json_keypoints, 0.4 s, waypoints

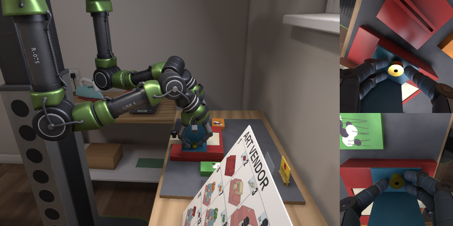R 455 -75 80, -3 18 -98, -100 -10 2, 25, tips 0 -22 145, 12 20 146, -12 20 146. L 458 95 81, 10 -17 -98, 89 46 1, 25, tips 0 21 145, 12 -21 147, -12 -21 146. Base. Camera 479 -817 506, -13 91 -39, 99 12 -5
{"right": {"points": [459.3, -96.7, 198.4, 477.7, -73.0, 80.1, 433.0, -77.4, 80.7], "thumb": [0.0, -21.5, 145.1], "index": [11.5, 20.5, 146.1], "middle": [-11.5, 20.4, 146.3]}, "left": {"points": [446.6, 115.3, 198.4, 478.1, 105.4, 80.9, 438.3, 85.1, 80.5], "thumb": [0.0, 21.1, 145.5], "index": [11.5, -20.6, 146.7], "middle": [-11.5, -20.7, 146.2]}, "base": [0.0, 0.0, 0.000]}

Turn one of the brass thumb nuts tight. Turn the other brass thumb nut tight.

{"right": {"points": [448.6, -101.6, 198.1, 465.9, -78.6, 81.1, 445.9, -73.0, 81.1], "thumb": [0.0, -4.1, 139.1], "index": [11.5, 7.1, 142.1], "middle": [-11.5, 6.8, 142.3]}, "left": {"points": [456.0, 122.0, 197.2, 470.7, 96.7, 80.3, 449.3, 93.2, 80.4], "thumb": [0.0, 9.6, 142.1], "index": [11.5, -11.4, 144.1], "middle": [-11.5, -12.7, 144.3]}, "base": [0.2, 0.1, 0.000]}
